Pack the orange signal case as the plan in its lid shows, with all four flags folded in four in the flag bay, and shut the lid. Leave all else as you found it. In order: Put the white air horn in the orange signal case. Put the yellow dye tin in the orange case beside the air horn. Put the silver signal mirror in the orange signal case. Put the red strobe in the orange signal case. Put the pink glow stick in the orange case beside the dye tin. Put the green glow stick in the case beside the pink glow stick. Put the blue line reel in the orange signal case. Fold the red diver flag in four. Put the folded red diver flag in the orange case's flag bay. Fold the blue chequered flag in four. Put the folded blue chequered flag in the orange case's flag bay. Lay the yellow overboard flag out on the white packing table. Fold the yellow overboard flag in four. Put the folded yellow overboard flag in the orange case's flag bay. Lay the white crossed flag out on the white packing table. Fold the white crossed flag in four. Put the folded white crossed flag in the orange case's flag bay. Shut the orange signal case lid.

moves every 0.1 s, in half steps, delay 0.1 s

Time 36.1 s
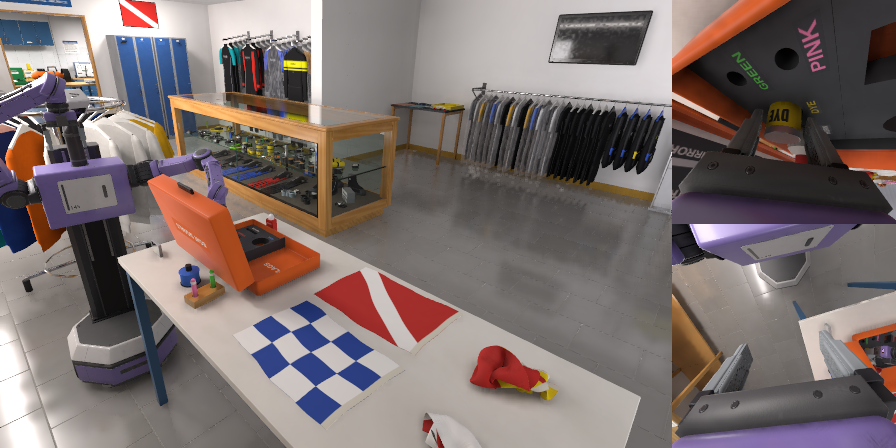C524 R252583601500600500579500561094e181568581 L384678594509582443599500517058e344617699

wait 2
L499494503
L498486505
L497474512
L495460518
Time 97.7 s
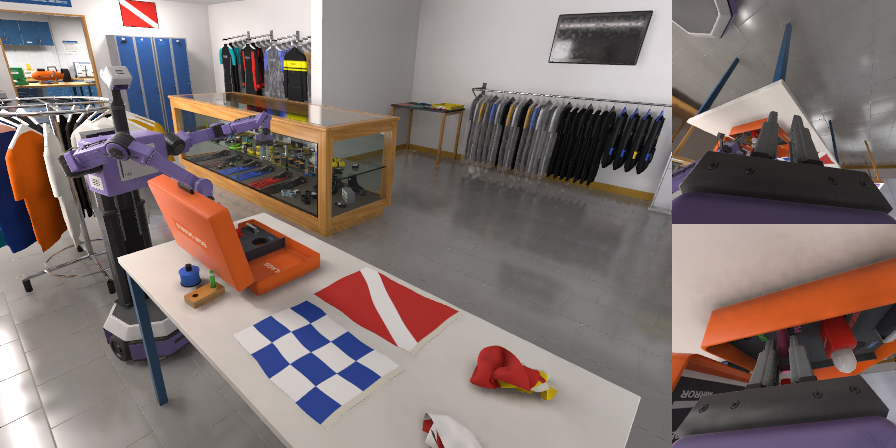C524 R379675612537582456577500564027e288586626 L408629747505588453599500510020e332603807

hold
hold
hold
R497494502
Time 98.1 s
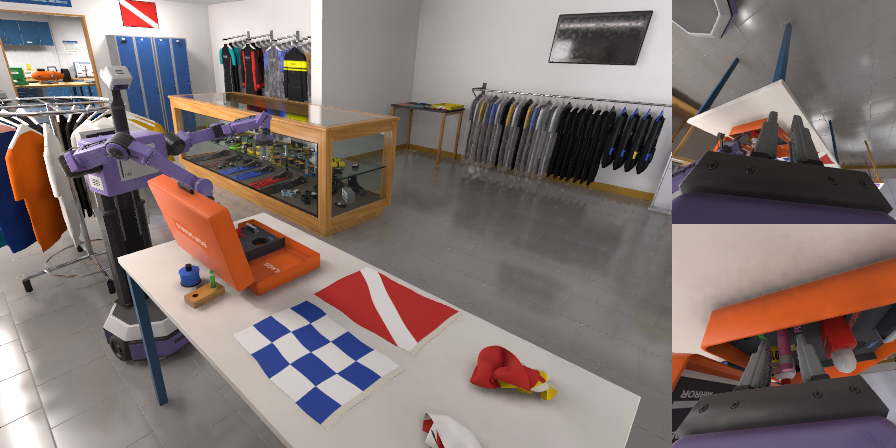C524 R379675612537582456577500564036e288586626 L408629747505588453599500510020e332603807

R494488505
R490474510
R486462515e486468498
R480450520e482458499
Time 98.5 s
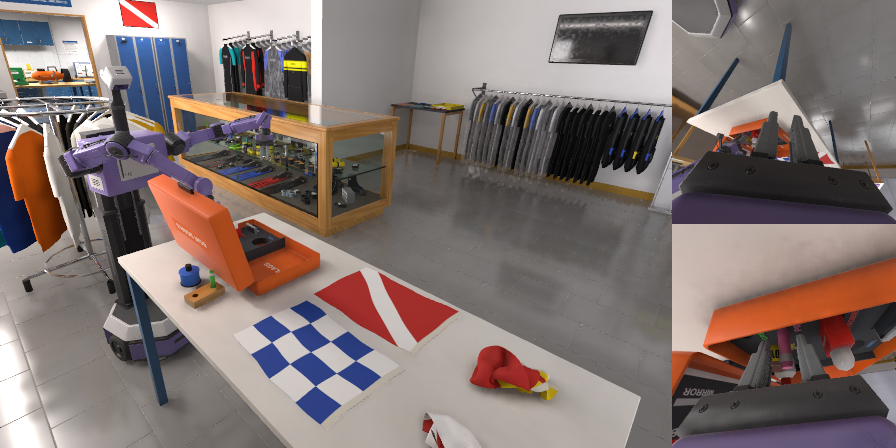C524 R378674613537582456577500564036e288584626 L408629747505588453599500510020e332603807

R472444523501500502500e476452495
R460446520504500505500
R448452517509498508500
R427464510516494515500
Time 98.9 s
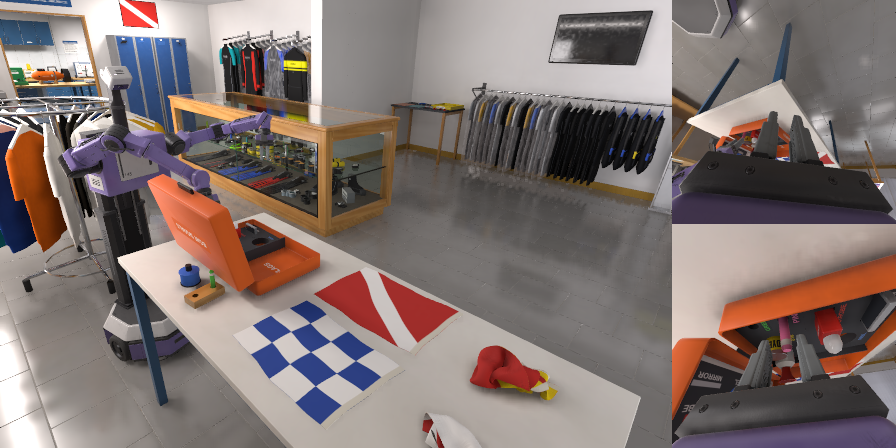C524 R375666616536582456577500564036e284577625 L408629747505588453599500510020e332603807

R410474503523492520500
R394484495526490525500e432462416
R384490489529488528500
R382494479528484527500
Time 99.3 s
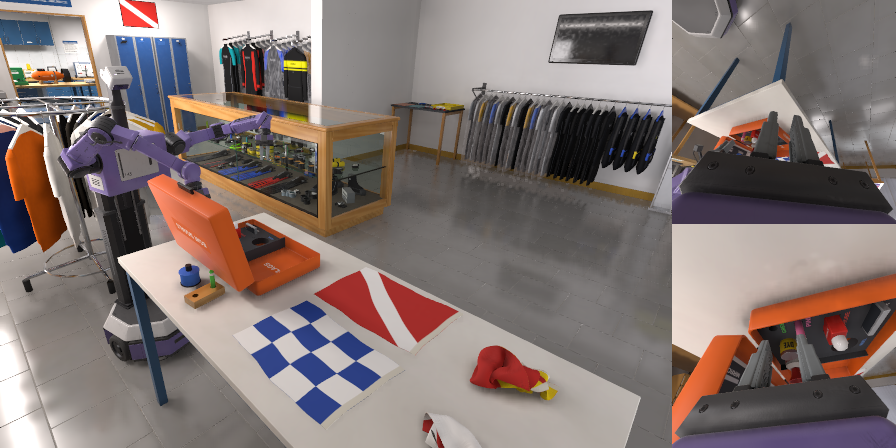C524 R363661617530589466575500567036e276569618 L408629747505588453599500510020e332603807

R383496468522480523500
R391498452516474518500e408492407
R396498438511470512500e400502407
R402500426505466506500e392510409
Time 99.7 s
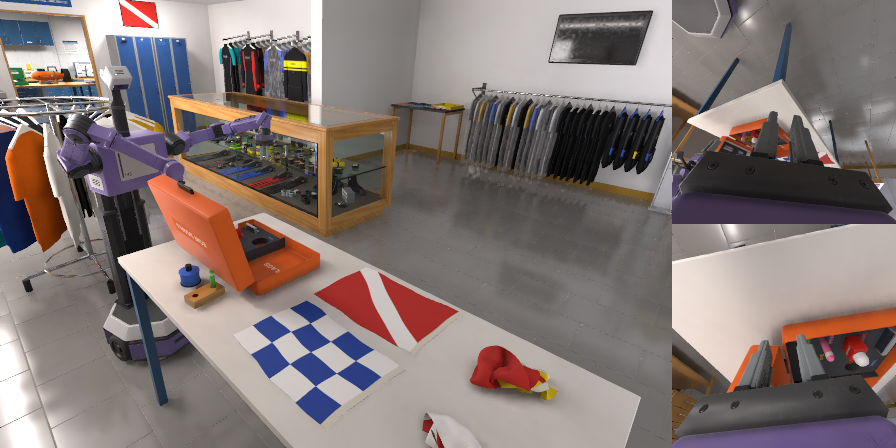C524 R345660614522596480568500574036e263566604 L408629747505588453599500510020e332603807

R405502416502462503500e385518414
R410502413500460500500e380528420
R416502408500460500500e378540424
R422500403499458498500e376552431
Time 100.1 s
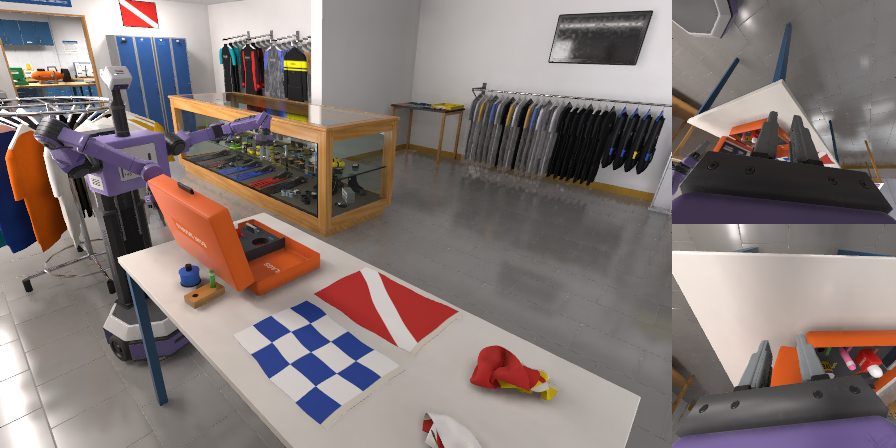C524 R330660602523596486553500585036e246568591 L408629747505588453599500510020e332603807

R432500396499458496500e377562440
R440500393498456494500e380572447
R446498388498456491500e389578458
R448498387498456491500e396580468
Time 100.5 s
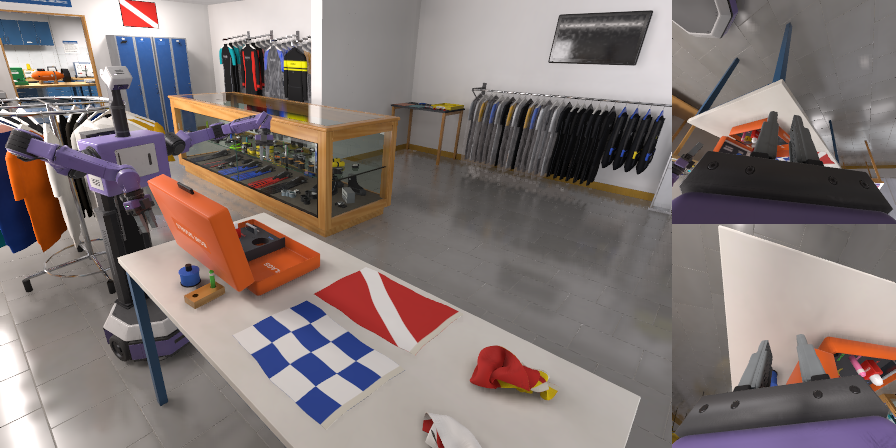C524 R319660587527596492532499595036e226576581 L408629747505588453599500510020e332603807

R449498386498456491500e408580477
R450498387497456492500e421576484
R449498388497456492500
R452498396497460492500
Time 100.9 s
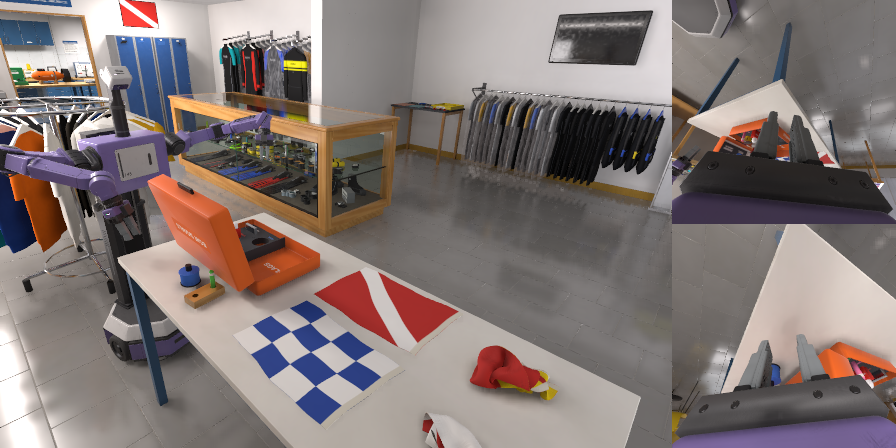C524 R311659569533594499509498600036e211589576 L408629747505588453599500510020e332603807

R458498407498464494500
R469498428498472494500
R477498450499480496500
R486500471
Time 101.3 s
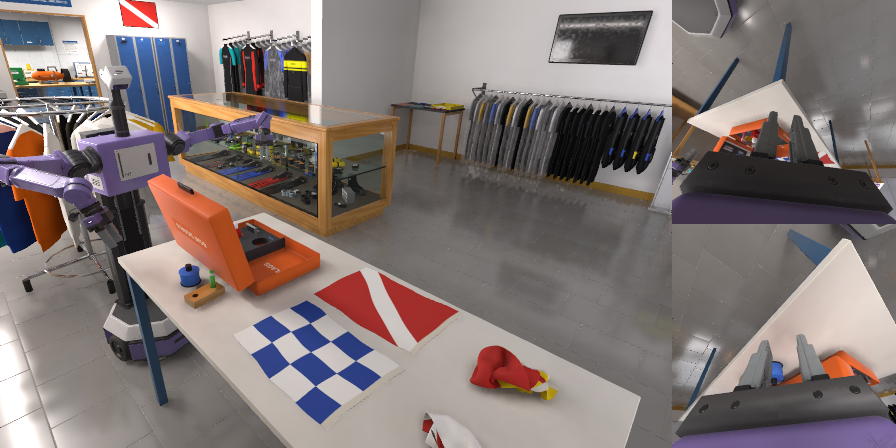C524 R303659554536593505488499599036e204596576 L408629747505588453599500510020e332603807

hold
hold
hold
hold
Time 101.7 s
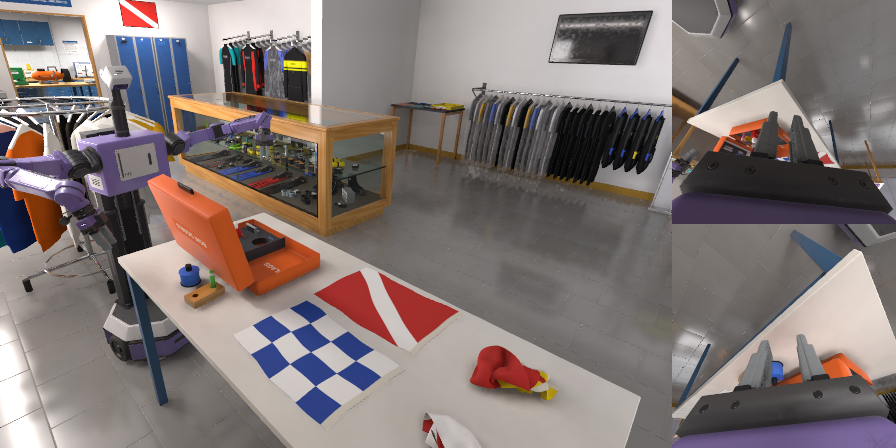C524 R302659551537593507484500599036e203598576 L408629747505588453599500510020e332603807

B501500500
B507500500
B518500500
B532500500
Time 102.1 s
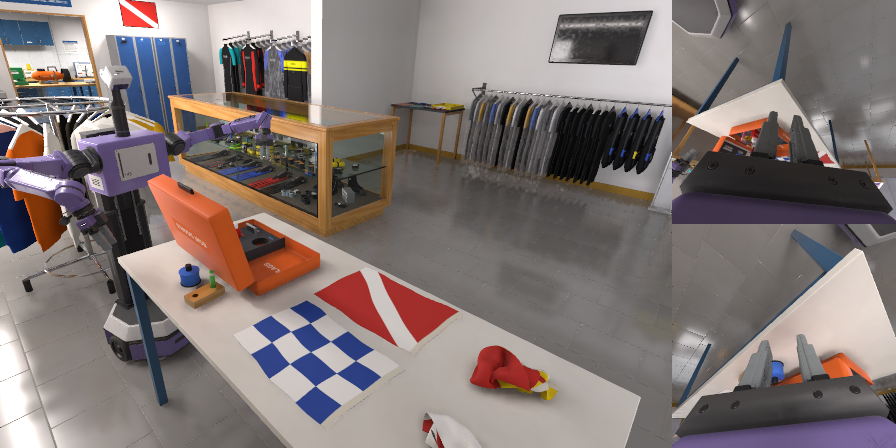C524 R302658550537593506484500599036e203598576 L408629746505588453599500510020e332603806

B545500500
B556500500
B563500500
B567500500
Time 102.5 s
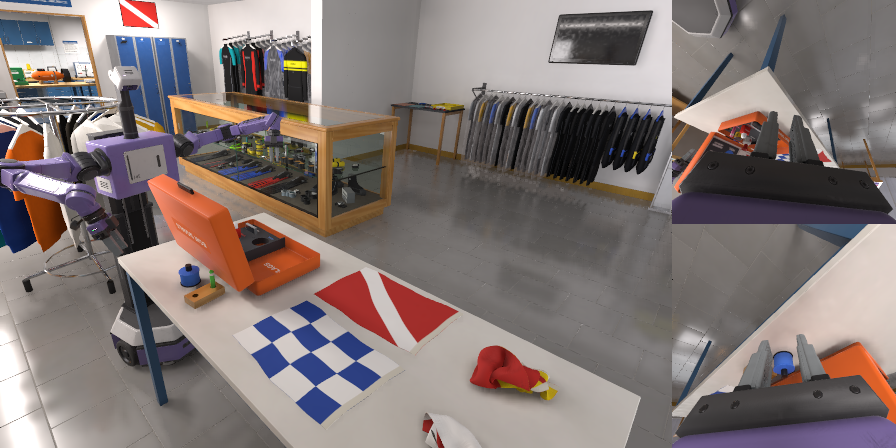C524 R319659540537593506484500599036e217598567 L425629736505588453599500510020e346603798

B568500500
B566500500
B561500500
B553500500
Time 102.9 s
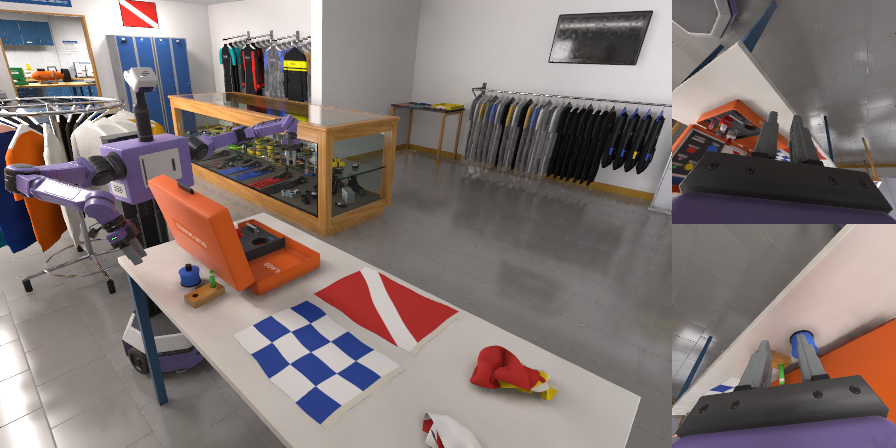C524 R342659526537593506484500599036e241598553 L448629722505588453599500510020e369603784

B543500501
B530500501
B516500500
hold
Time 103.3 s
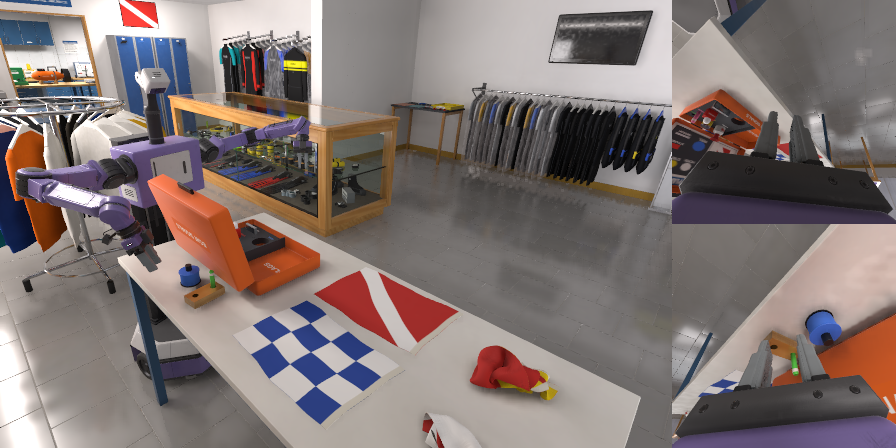C524 R357659518537593507484499599036e256598544 L462629714504588453599501510020e385603775

hold
hold
hold
hold
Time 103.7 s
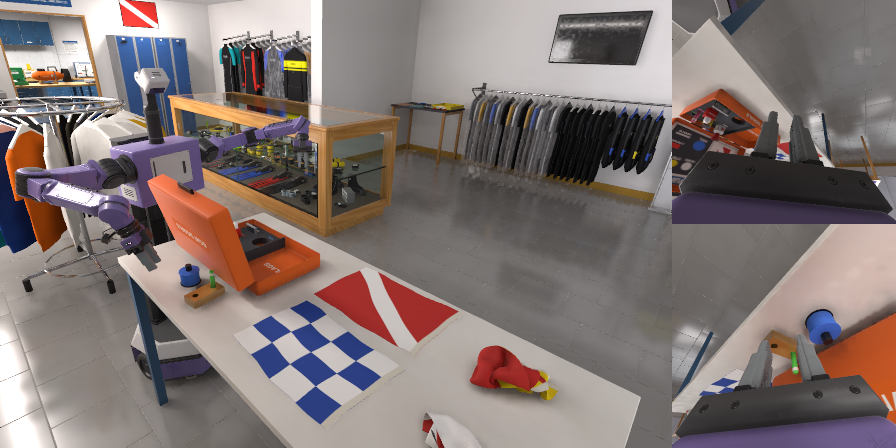C524 R356659518537593506484500599036e257598543 L462629714505588453599500510020e386603774

R507502500502498499500
R514502502502494496500
R528506504504488492500
R544510505504480489500
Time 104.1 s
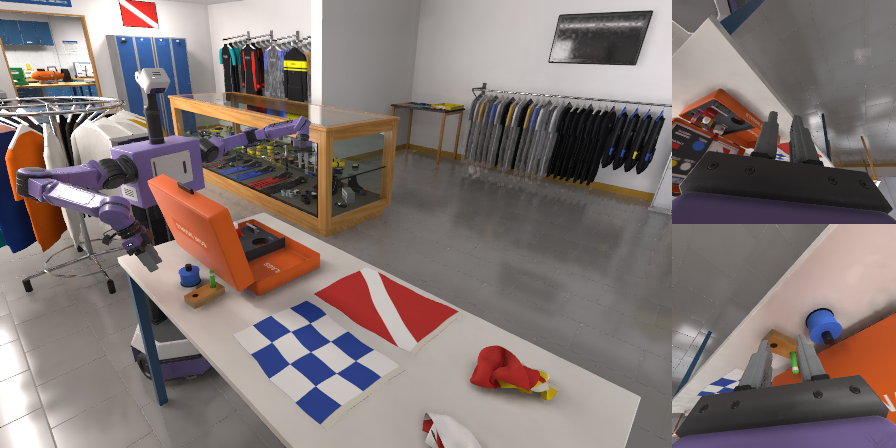C524 R357659518538592508482499598036e258597543 L462629714505588453599500510020e386603774

R559514506506474485500
R570514507508470481500
R574516509509468478500
R577516510508466477500
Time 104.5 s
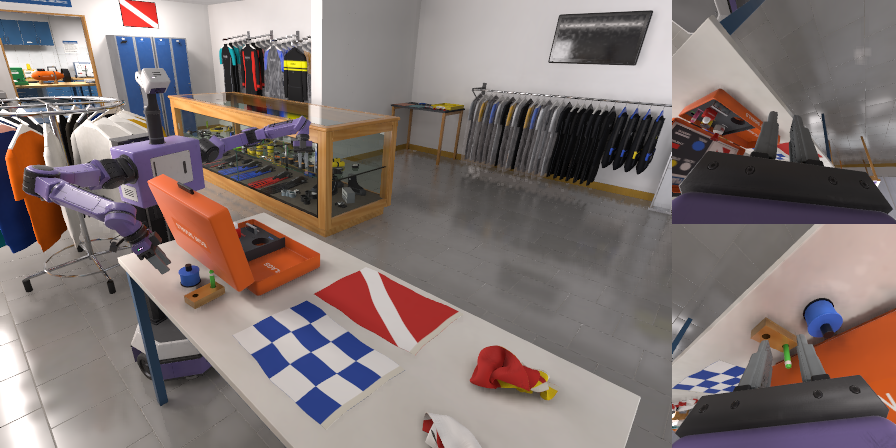C524 R366661519543589516469497595036e265595542 L462629714505588453599500510020e386603774

R577516510508466477500
R579516508509466476500
R578516507509466478500
R578516507510464480500
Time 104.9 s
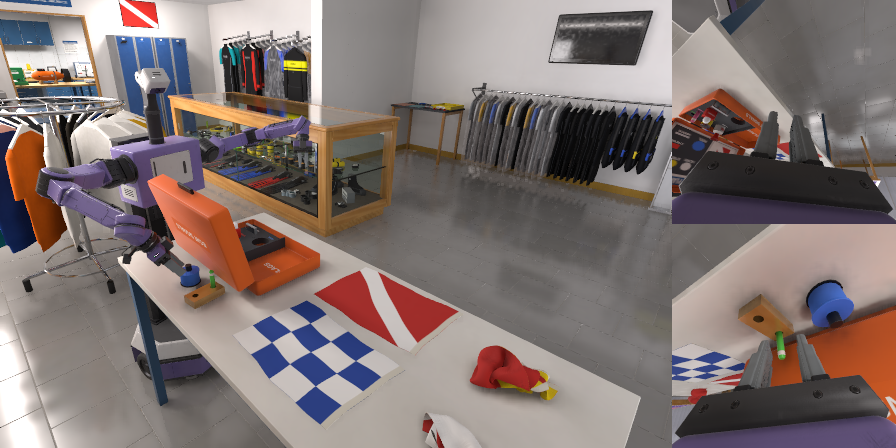C524 R378664520549582529452498588036e276597541 L462629714505588453599500510020e386603774

R572514506508466481500
R564512505508470484500
R550510503506476488500
R536506501504484492500
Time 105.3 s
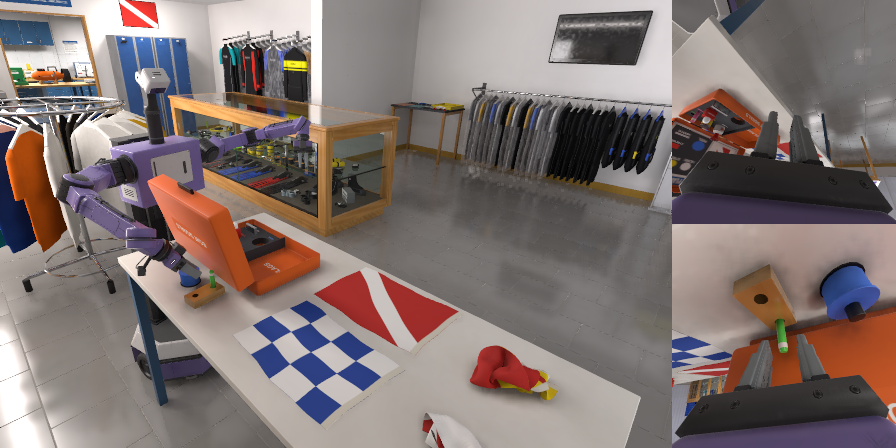C524 R389666521550576541437499577036e291602541 L462629714505588453599500510020e386603774

R520504500502490496500
R510502500
hold
hold
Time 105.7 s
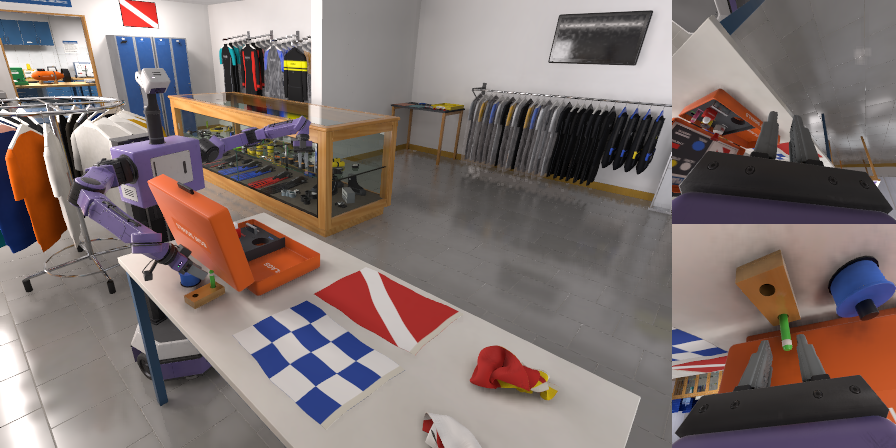C524 R392667521549574545432500574036e298605543 L462629714505588453599500510020e386603774

hold
R501502502
R504506505
R508512507
R511518512500500500497
R515524514
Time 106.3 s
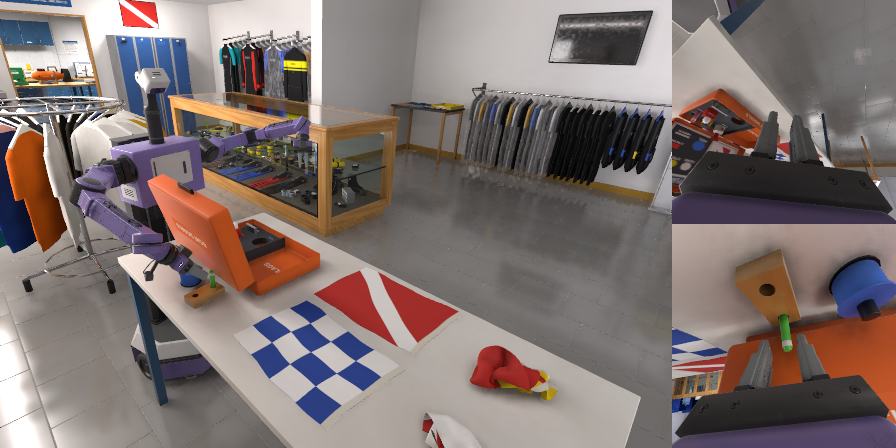C524 R393667521549574545432500574036e299606543 L462629714505588453599500510020e386603774

R519526518
R519530518
R520530520
R519530518
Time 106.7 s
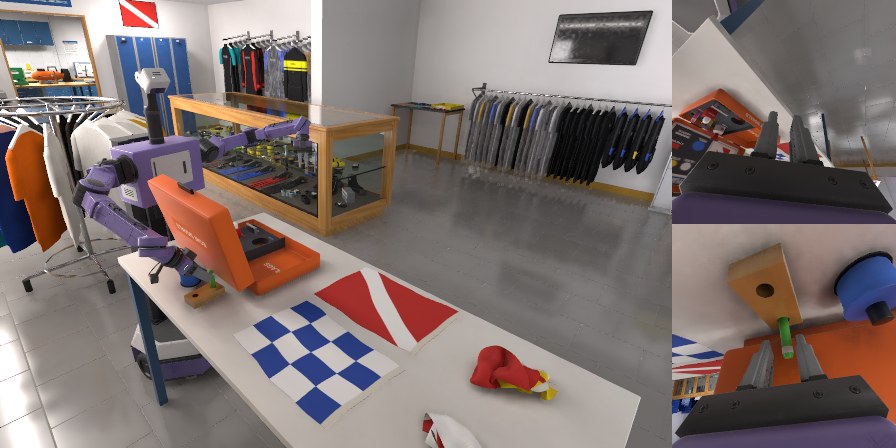C524 R395671524549574546432500573033e301607543 L462629714505588453599500510020e386603774

R518524517
R512520513
R510514510
hold
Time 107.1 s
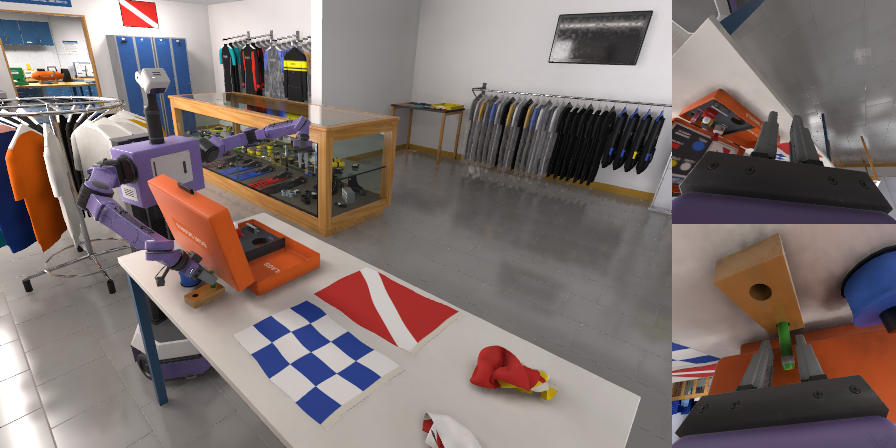C524 R398675526549574546432500574033e303609544 L462629714505588453599500510020e386603774

hold
hold
hold
R500500500500500500495
hold
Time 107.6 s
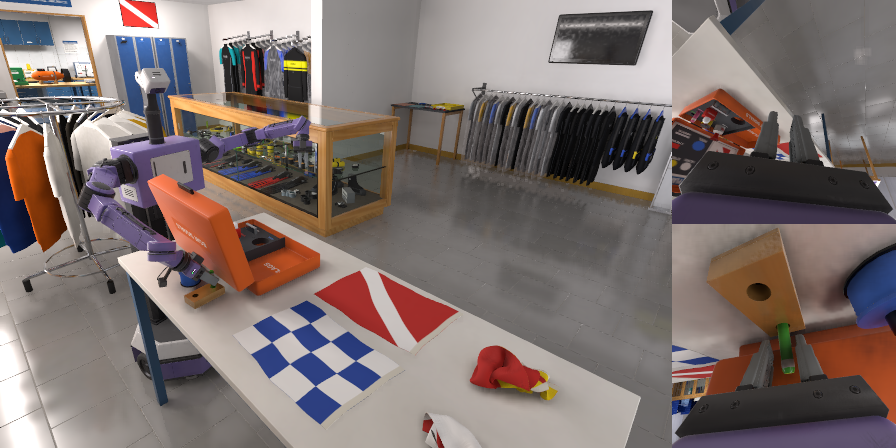C524 R399676527549574545432500574033e304610545 L462629714505588453599500510020e386603774

hold
R500500500500500500495
hold
R500500500500500500495
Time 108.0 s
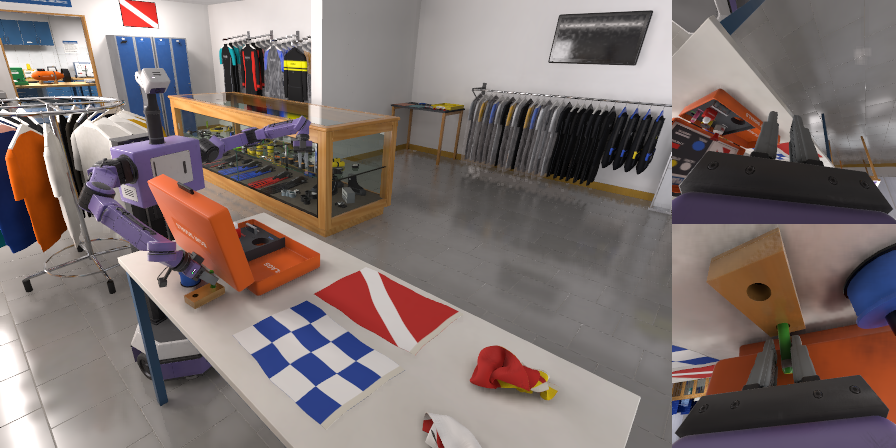C524 R399676527549574545432500574023e304610545 L462629714505588453599500510020e386603774

hold
R500500500500500500495
hold
R500500500500500500495
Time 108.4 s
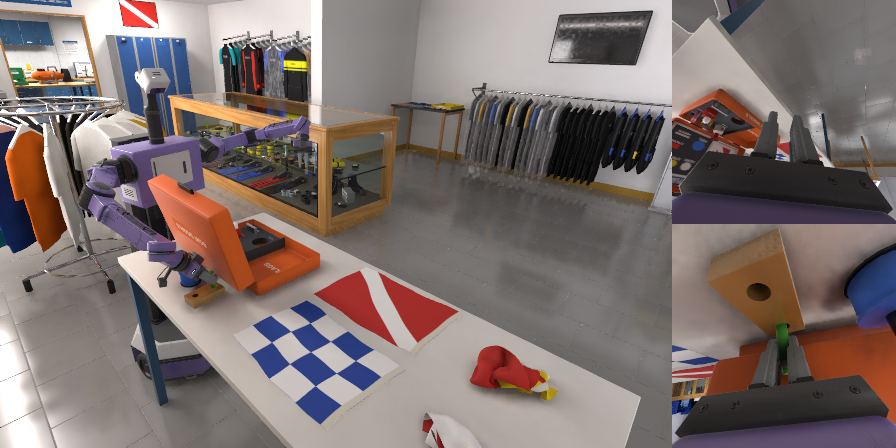C524 R399677527549574545432500574015e304610545 L462629714505588453599500510020e386603774

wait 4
R497498500502500499500
R497496500503500498500
R493490498506500495500
R493484498508500491500
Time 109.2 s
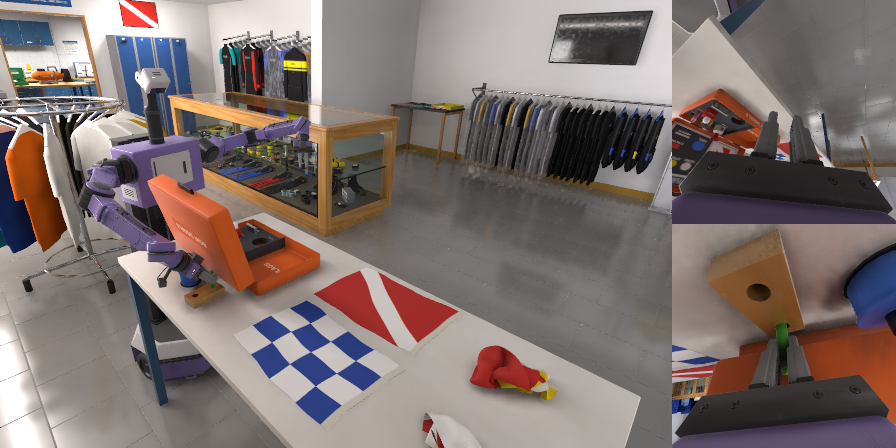C524 R399676527550574546432500574015e304610545 L462629714505588453599500510020e386603774

R491480494512500489500
R491476494513500488500
R488472491513500488500
R486468488512500489500
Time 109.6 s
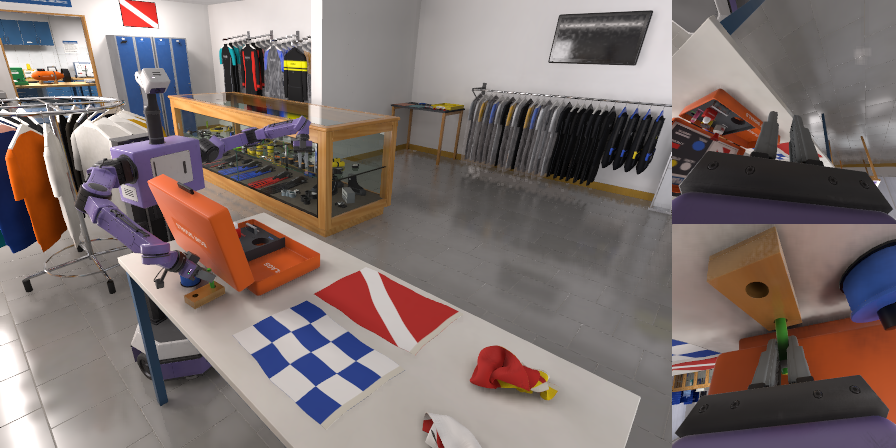C524 R398673526554568550432499574015e302611544 L462629714505588453599500510020e386603774

R481466484510500490500
R472466479507500492500
R462468473
R453470470
